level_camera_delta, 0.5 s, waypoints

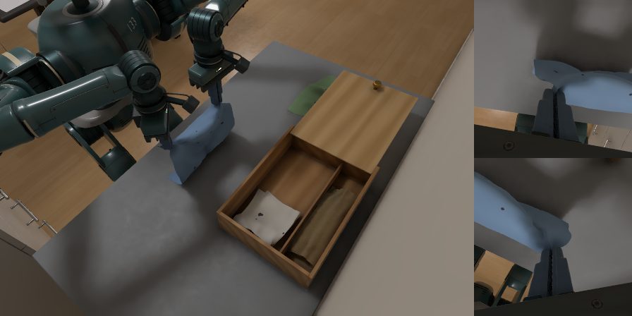R -200 566 468, 0 100 1, 10 1 -100, 2. L -89 566 610, 0 100 0, -65 0 -76, 3. Base. Camera 739, -5 80 59, 100 6 0

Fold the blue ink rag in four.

R520525485499501501499 L520525485501499499501 B500500500
